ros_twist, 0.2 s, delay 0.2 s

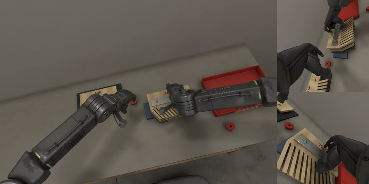R 541 -5 103, 0 0 -100, 100 2 0, 28, tips 13 12 90, 13 68 91, 5 37 63, -9 34 56, -18 33 50. L 527 172 152, 0 0 -100, -71 70 0, 30, tips 12 -10 105, 13 -69 106, 5 -36 62, -8 -34 56, -18 -33 50. Base. Camera 253 107 814, 44 3 -90, -17 -98 -11

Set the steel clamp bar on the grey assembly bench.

right_twist: {linear: {x: 0.000, y: -0.001, z: -0.031}, angular: {x: -0.02, y: 0.01, z: 0.02}}
right_gripper: {position: 0.020}
right_thumb: {thumb_x: 0.000, thumb_y: 0.009, thumb_z: 0.001}
right_index: {index_x: 0.001, index_y: -0.001, index_z: 0.001}
right_middle: {middle_x: 0.000, middle_y: 0.000, middle_z: 0.006}
right_ring: {ring_x: 0.000, ring_y: 0.000, ring_z: 0.007}
right_little: {little_x: 0.001, little_y: -0.001, little_z: 0.009}
left_twist: {linear: {x: 0.000, y: 0.000, z: 0.000}, angular: {x: 0.00, y: 0.00, z: 0.00}}
left_gripper: {position: 0.030}
left_thumb: {thumb_x: 0.000, thumb_y: 0.000, thumb_z: 0.000}
left_index: {index_x: 0.000, index_y: 0.000, index_z: 0.000}
left_middle: {middle_x: 0.000, middle_y: 0.000, middle_z: 0.000}
left_ring: {ring_x: 0.000, ring_y: 0.000, ring_z: 0.000}
left_little: {little_x: 0.000, little_y: 0.000, little_z: 0.000}
cmd_vel: {linear: {x: 0.000, y: 0.000}, angular: {z: 0.00}}
